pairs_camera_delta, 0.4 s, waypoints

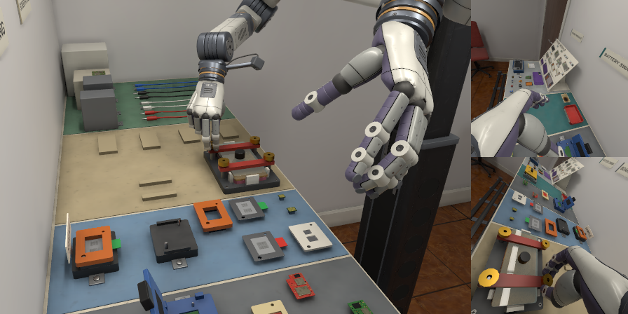R -52 -34 985, -2 89 46, -14 45 -88, 16, tips 14 30 124, 24 60 125, 7 62 126, -10 43 56, -22 42 51. L 92 -18 420, -71 67 19, -32 -55 77, 96, tips 15 12 123, 21 -106 124, 4 -106 125, -13 -107 122, -28 -104 102. Base. Camera 480, 3 -89 -46

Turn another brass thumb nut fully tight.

R: position x=+0 y=+0 z=+0 rotation rx=-0.5 ry=+20.3 rz=+10.8 grip=-15 thumb thumb_x=+6 thumb_y=+29 thumb_z=-12 index index_x=-3 index_y=-13 index_z=-5 middle middle_x=-1 middle_y=-16 middle_z=-7 ring ring_x=+0 ring_y=+0 ring_z=+0 little little_x=+1 little_y=-1 little_z=+0 | L: position x=+0 y=+0 z=+0 | base forward=+0 left=+0 turn_left=+0.0
